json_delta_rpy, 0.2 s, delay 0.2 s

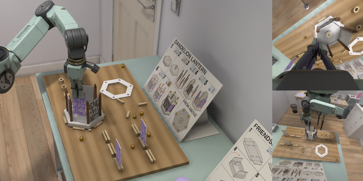R 461 -237 191, 0 0 -100, 74 68 0, 1. Base. Camera -122 -1272 1054, 53 62 -58, 78 -62 5

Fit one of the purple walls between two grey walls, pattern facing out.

{"arm": {"position": {"x": 0.1, "y": -0.1, "z": -7.9}, "grip": 0.00}}
